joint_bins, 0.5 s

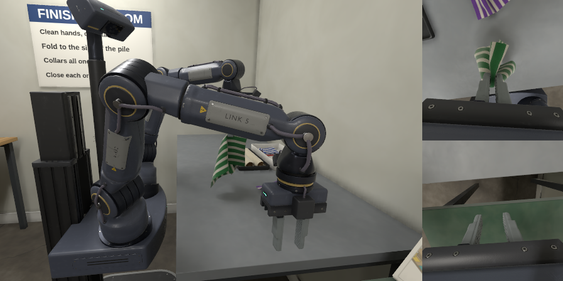R joints 37 19 19 79 -26 78 -105, 442 -453 106, 0 0 -100, 100 0 0, 36. L joints -48 33 -7 65 -16 98 24, 423 -17 243, 3 8 -100, -30 -95 -8, 9. Torso joints 369. Base. Camera 228 -818 401, 15 96 -22, 99 -15 1

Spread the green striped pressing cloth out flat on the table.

128 128 128 128 128 128 128 83 105 99 125 155 143 129 200 16 128 128 128 128
